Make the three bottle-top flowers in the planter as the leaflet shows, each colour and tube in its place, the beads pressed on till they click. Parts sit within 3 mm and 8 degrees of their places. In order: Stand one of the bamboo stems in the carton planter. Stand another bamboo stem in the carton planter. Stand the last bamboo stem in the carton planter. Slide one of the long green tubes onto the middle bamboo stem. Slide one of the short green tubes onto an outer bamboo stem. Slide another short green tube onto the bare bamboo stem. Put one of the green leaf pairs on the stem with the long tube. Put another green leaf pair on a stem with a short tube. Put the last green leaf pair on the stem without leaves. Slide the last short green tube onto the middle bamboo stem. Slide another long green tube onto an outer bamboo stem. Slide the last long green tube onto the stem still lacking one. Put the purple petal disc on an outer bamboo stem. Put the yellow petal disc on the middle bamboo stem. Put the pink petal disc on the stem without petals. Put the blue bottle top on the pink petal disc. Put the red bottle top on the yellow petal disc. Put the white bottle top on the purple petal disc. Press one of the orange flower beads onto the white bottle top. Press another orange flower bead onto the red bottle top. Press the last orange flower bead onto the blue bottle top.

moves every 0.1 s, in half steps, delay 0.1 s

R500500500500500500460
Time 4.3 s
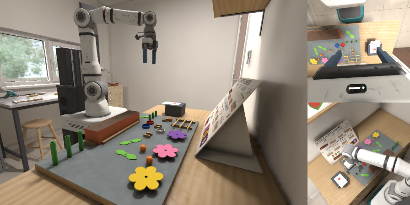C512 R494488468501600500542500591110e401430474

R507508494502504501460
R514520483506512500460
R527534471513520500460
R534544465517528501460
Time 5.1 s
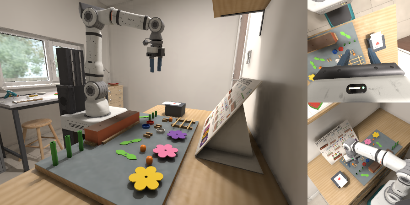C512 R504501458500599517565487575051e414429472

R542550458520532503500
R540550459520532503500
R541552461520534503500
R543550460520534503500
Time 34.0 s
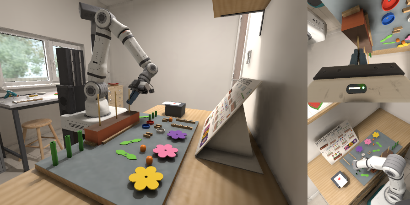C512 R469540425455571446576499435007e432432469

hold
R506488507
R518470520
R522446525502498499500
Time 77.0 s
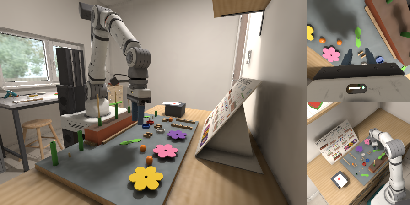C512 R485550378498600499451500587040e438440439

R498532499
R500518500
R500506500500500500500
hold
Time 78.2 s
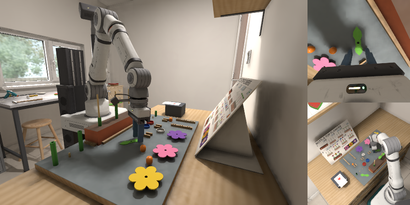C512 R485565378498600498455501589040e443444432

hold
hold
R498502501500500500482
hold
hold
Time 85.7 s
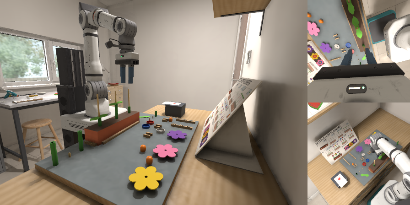C512 R470513418498600496425501566041e404430479

R562514596502528499500
R559530593502530499500
R555546588502532499500
R548566578502532499500
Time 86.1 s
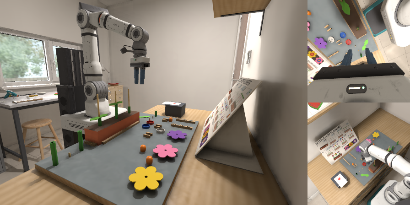C512 R482517438498600497439501580041e403430477

R543582567502534499500
R532596553502532499500
R524606539501530498500
R515608523501528498500
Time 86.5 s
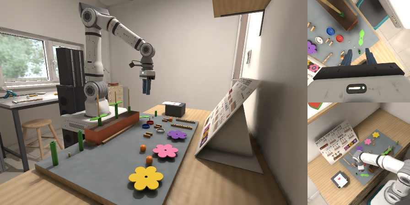C512 R490534451497600498459501591041e412429473

R508606512502524499500
R504588505502516499500
R501568502499510498500
R498542501499506498500
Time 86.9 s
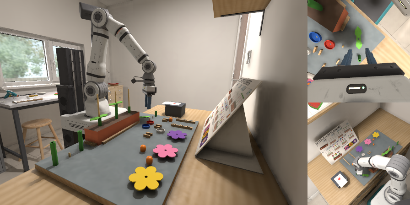C512 R492554453497600499473500596041e427431469

R498524501
hold
R500502500
hold
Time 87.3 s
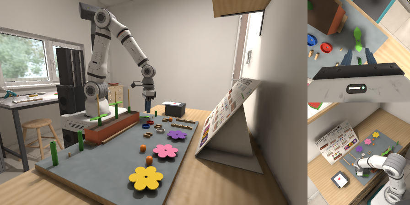C512 R492558453498600499475500597041e432432468

hold
R500516500
R500530500
R500536500
R500530500
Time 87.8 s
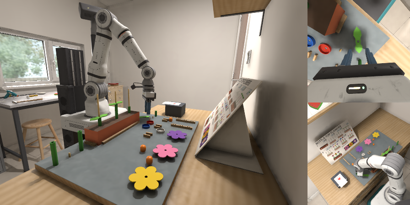C512 R492562453498600499475500597041e435432467

R498520501
R500512500
hold
hold
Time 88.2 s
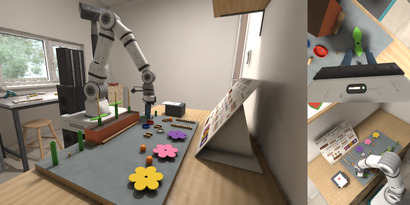C512 R492566453498600499475501597041e439434466

R500502500500500500481
hold
hold
hold
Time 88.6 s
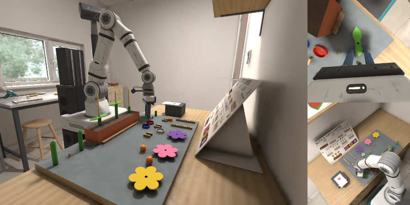C512 R492566453498600499475500597027e439434466

hold
hold
R500478500500496500496
R500450500500492500500
R500420500500482500500
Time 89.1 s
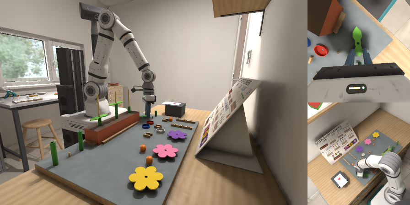C512 R492564453498600499473500596025e437433467

R499404498500470500500
R498398494500464500500
R495400491500462500500
R495404489500462500500
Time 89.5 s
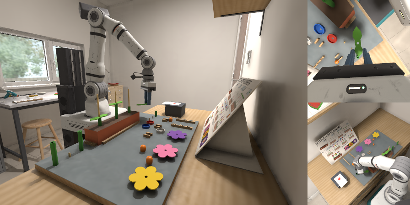C512 R492544452499600499454501589025e422430470

R492408486500462500500
R490416480501464502500
R486424473501464502500
R483436463500462500500
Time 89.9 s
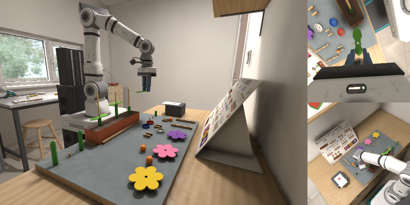C512 R490525449499600499432500573025e410429473

R476450453498462501500
R467472439498464501500
R463492430498468501500
R462504440500476500500
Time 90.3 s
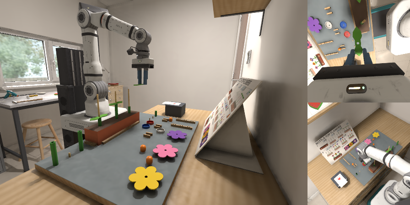C512 R484517438500600498415501552025e404429476

R467508458498482501500
R477508480
R486506494
hold
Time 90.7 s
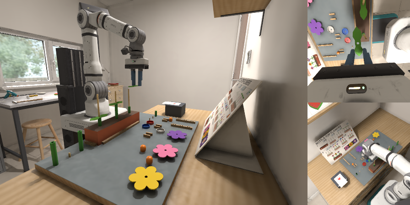C512 R478518431500600497410501543025e403430477

R498502501
hold
hold
R486502502
R474506505
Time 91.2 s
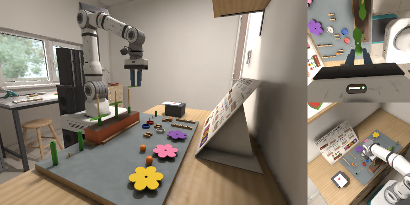C512 R477518431500600497410501543025e403430478

R471508507
R476508505
R486510502
R494510502
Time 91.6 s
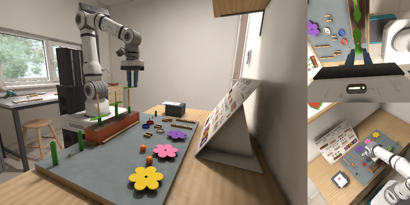C512 R472520432500600497410501543025e399430480

R500510500
R500510500
R500508500
hold
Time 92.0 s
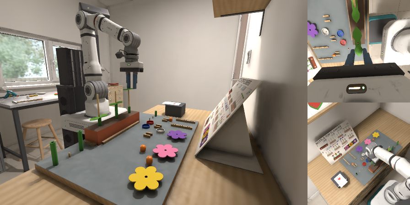C512 R472522432499600497410501543025e399430480

R500500500
hold
R500502500
R502520499
R502542501
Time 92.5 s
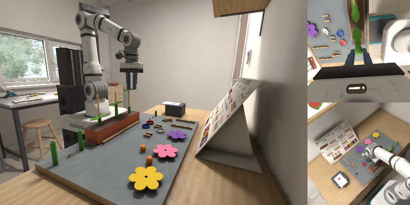C512 R472523432500600497410501543025e399430480

R502566501
R502578499
R500572500
R500558500
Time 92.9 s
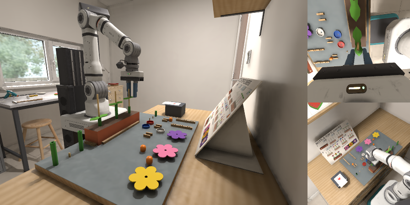C512 R472535432499600497410500543025e405429476

R500536500
R500520500
hold
R500502500
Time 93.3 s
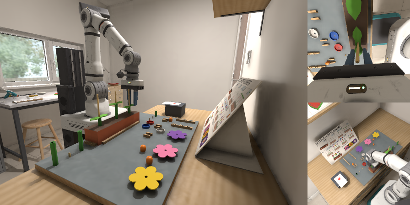C512 R472544432499600497410501543025e410429473

hold
hold
hold
hold
